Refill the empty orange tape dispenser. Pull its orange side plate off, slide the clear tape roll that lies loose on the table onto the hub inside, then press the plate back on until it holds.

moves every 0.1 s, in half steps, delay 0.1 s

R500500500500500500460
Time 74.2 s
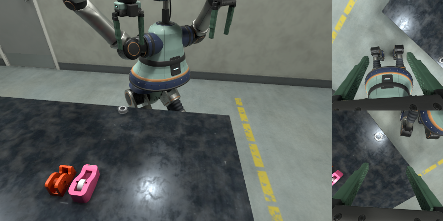C537 R470564431500600500578500562080e413529465 L554557445500600501422501438080e561531507

R494506489497514500460e494508492
R486516470496534498460e488516484
R479524455493554498460e487514493
R475528443490568497460e492506506
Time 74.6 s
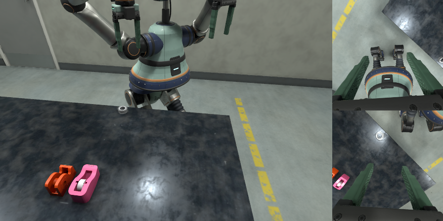C537 R468566426501600498588500548055e412531463 L554557445500600501422501438080e561531507

R473530440489574496468e489512499
R471530438489574496500e488512492
R470532437489574496500
R471530438488574494500e493510491
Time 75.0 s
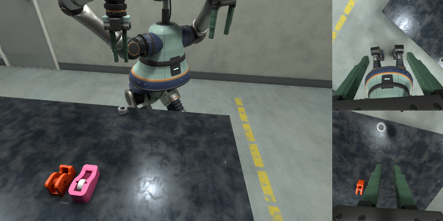C537 R463573413500600490600499495020e409533462 L554557445500600501422501438080e561531507

R471530438488574492500e491514489
R471532438488574489500e494510492
R471532438487574487500e490518485
R471530438487572487500e492516486
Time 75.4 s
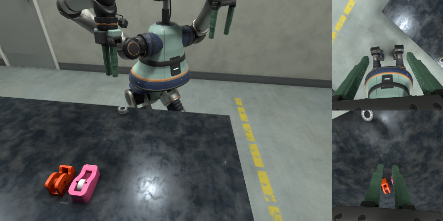C537 R457580399499598482581490442019e408535460 L554557445500600501422501438080e561531507

R471530438487572487500
R471530438486574486500
R471528438486572483500
R471530438488572482500
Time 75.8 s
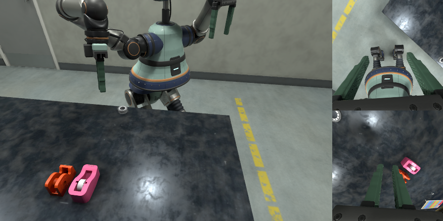C537 R451587386498597474537477410019e408537458 L554557445500600501422501438080e561531507

R471530438487572480500
R471528438485570478500
R471530438484570477500
R471530438484570477500e515496483
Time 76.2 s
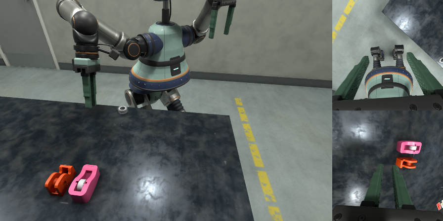C537 R444593372498594467481467408019e410537455 L554557445500600501422501438080e561531507

R473528440486568476500e518496481
R473528440486568473500
R471530438485568471500
R471530438483568470500
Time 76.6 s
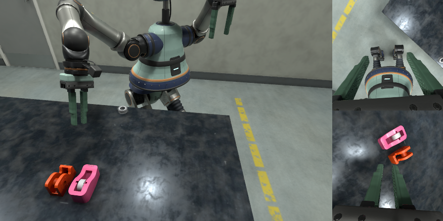C537 R438600359496591460432468434019e413537450 L554557445500600501422501438080e561531507

R474530439484566467500
R474530439484564467500
R473532440484564467500
R476536445483560470500
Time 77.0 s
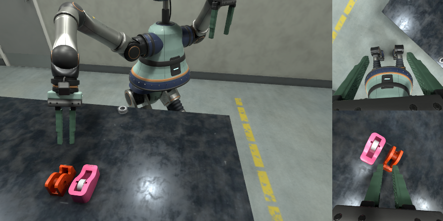C537 R432607345496588452403485480019e416540443 L554557445500600501422501438080e561531507

R481544457487546477500
R489552473492528486500
R494540487497514492500
R498518497
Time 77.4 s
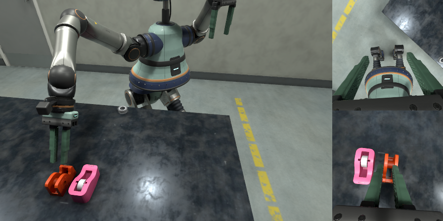C537 R429617337494585448401500511019e419544436 L554557445500600501422501438080e561531507

R500502500
hold
hold
R503508490
R503522475
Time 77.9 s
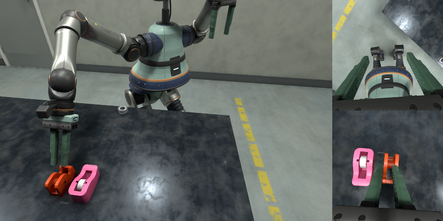C537 R429618337494585448401500512019e420545435 L554557445500600501422501438080e561531507

R502534468
R502536468500500503500
R502528473
R501524482
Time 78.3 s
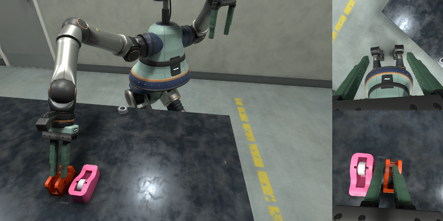C537 R429624331493585448401499512019e423550429 L554557445500600501422501438080e561531507

R498520488
R497516490
R499510493
R500506497
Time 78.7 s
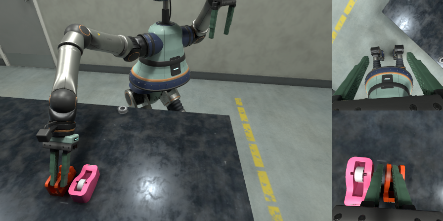C537 R429629327493585448401499512019e424554426 L554557445500600501422501438080e561531507

hold
R500500500
R500500500500500500482
hold
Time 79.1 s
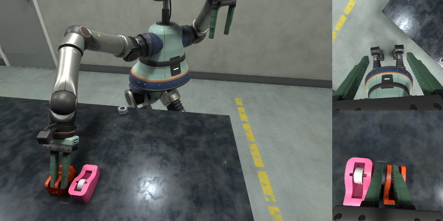C537 R429630327493585447401499512019e424555425 L554557445500600501422501438080e561531507

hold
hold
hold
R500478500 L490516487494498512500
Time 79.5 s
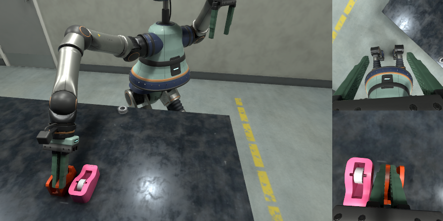C537 R429630327493585447401499512009e424555425 L554557445500600501422501438080e561531507

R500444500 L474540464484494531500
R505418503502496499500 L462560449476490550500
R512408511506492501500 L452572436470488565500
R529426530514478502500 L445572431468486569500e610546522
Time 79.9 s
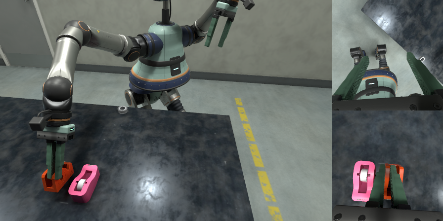C537 R429617327494585448400499510010e424551427 L547568437474596487429472436080e572532510

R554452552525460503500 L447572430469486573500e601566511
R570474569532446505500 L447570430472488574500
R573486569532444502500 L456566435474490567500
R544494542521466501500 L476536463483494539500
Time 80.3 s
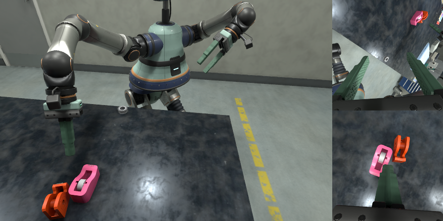C537 R441606339506593464403497478000e423547430 L535584422432565465462429441080e594546512

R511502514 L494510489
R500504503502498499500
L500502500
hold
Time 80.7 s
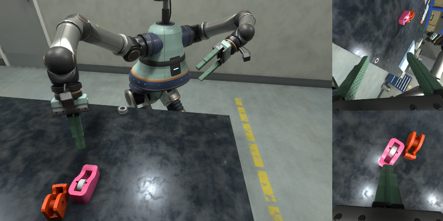C537 R445606343509595471405499468000e424547430 L533586419426555461471422445080e599555511

hold
R487514477488506497518
R473528450472514494500
R462540430463520492500
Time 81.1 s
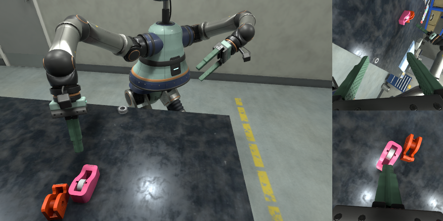C537 R443608339509593464404499471003e423548430 L533586419426555461471422445080e599555511

R459544423457522491500
R461540429460520491500
R468530444467516493500
R481516467479510496500
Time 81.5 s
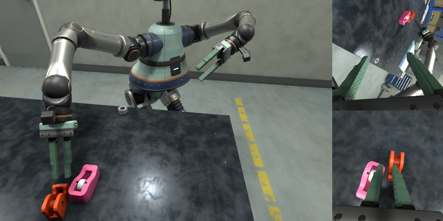C537 R435617324508578438401499486018e417554430 L533586419426555461471422445080e599555511

hold
hold
hold
R502514486502498499500
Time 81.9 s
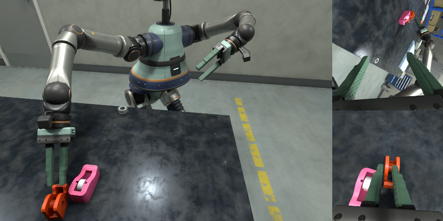C537 R433618321507574433401500489018e417556429 L533586419426555461471422445080e599555511

R505528471502498496500
R503536469502498496500
R503530472500498497500
R504522476
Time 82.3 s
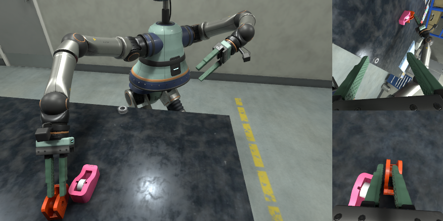C537 R434624316509575435401502488018e420561425 L533586419426555461471422445080e599555511

R503520482499500498500
R504514486
R503512488
R502508493
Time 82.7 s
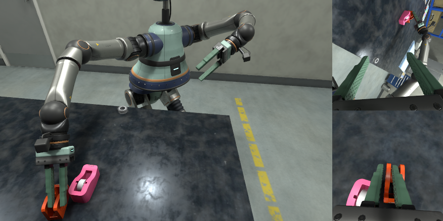C537 R434628312510575434401503488018e423566421 L533586419426555461471422445080e599555511

hold
hold
R500500500
R500500500500500500482
R500500500
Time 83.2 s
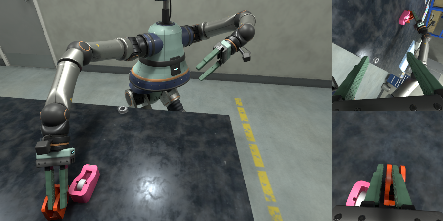C537 R435629312510575434401503488018e424567420 L533586419426555461471422445080e599555511

hold
hold
R500496500 L498502497500500503500
R500466500 L490516485494498518500
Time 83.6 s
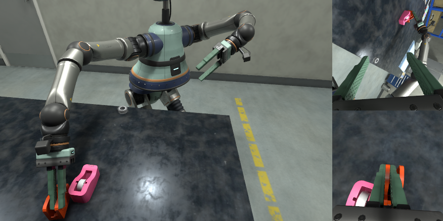C537 R435629312510575434401503488009e424567420 L533586419426555461471422445080e599555511

R501432502 L478532469488496533500
R508412507503496500500 L465542459487496541500
R515414519507488502500 L453542453487496538500
R535434544515474503500 L448536457492496525500
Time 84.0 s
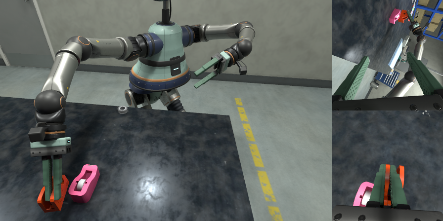C537 R435616312511575435401503487009e424562422 L529592413417536456489414450080e602570507

R555462569522458503500 L454522468496498511500
R569480586528448503500 L472510481498498504500
R576490595530442502500 L489504493
R581490602528438500500
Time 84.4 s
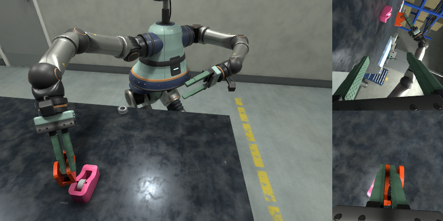C537 R446606326525584451409504460009e422557426 L519598406415524454501412453080e597582500

R579490603526436494500
R579490603525436490500
R578488601524436488500
R578486601523436484500
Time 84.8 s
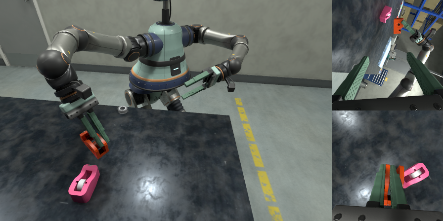C537 R463603348543589484437517424009e421556427 L519598406415523453501412453080e597582500

R577486603521438478500
R578484604518438475500
R577484603518440471500
R575482601517442466500
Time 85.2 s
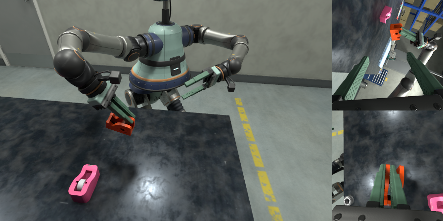C537 R479599370554582519481534408009e423557425 L519598406415523453501412453080e597581500

R574482599517444463500
R574480597516448462500
R575482594513454462500
R566486580512466470500
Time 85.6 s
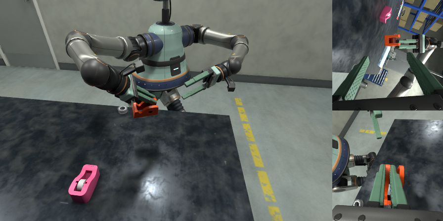C537 R495594392558563552530543415009e425559423 L519598406415523453501412453080e597581500

R557490562509478480500e513510490
R535496534504488489500
hold
hold
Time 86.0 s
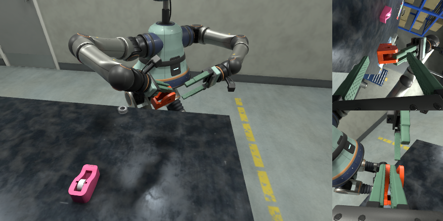C537 R506592405556550566552541425009e428561421 L519598406415523453501412453080e597581500

R500500500
L499500498
L487504493501502502500
L474508487
L465512482e473502478
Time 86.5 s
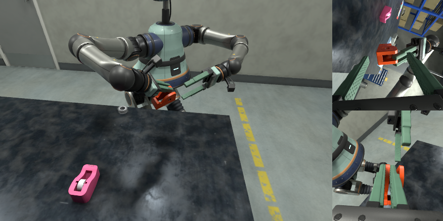C537 R507592405556550566552541425009e428561421 L518598405414523454501412453080e596582499

L464512480e469502474
L465510482500500500500e471504480
L469510484
L473508486
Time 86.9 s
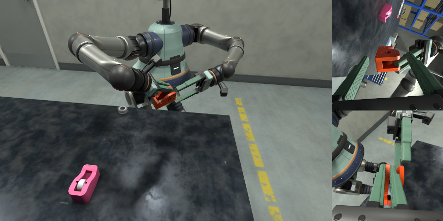C537 R507592405556550566552541425009e428560421 L510600401414523454502412453080e590583494

L477504487
L487504493
hold
hold
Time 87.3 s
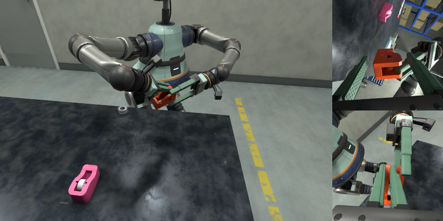C537 R507592405556550566552541425009e428561421 L505601399414523454501412453080e585584492

hold
L500500500500500500460
L500500500500500500460
L500500500500500500460
L500500500500500500460
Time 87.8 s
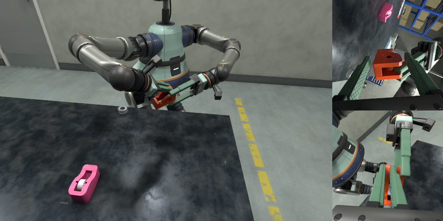C537 R507592405556550566552541425009e428561421 L505602399414523454502412453066e585584492

L500500500500500500460
L500500500500500500490
L500500500500500500490
R500498503 L500500500500500500490
R497496505
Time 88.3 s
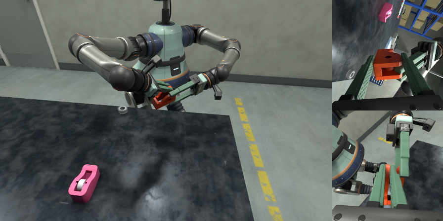C537 R507592405556550566552541425009e428561421 L505602399414523454502412453056e585584492

R495496507
R495494509
R492492512
R492494512
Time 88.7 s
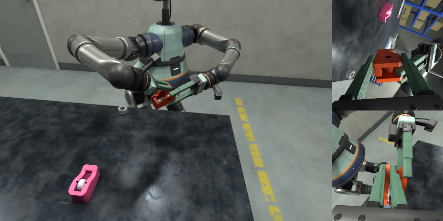C537 R506591407556550566552541425009e426561421 L505602399414523454502412453056e585584492

R492494512
R490492513
R490492516
R492494512
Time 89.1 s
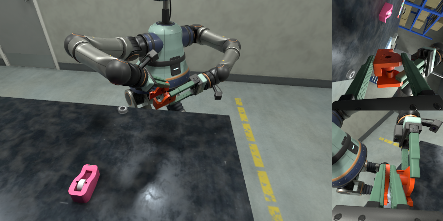C537 R503589410556550566552541425009e423561423 L505602399414523454502412453056e585584492

hold
hold
hold
R478496507490504500500
R452496513477508500500
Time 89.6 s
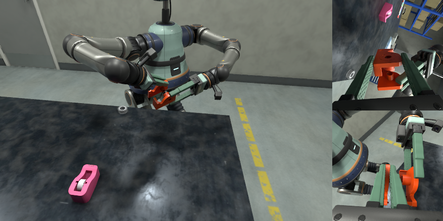C537 R503589411556550566552541425009e421562424 L505602399414523454502412453056e585584492

R439512513467508501500
R442540508461508503500
R453570505466508502500
R464592503471506502500 L500500500
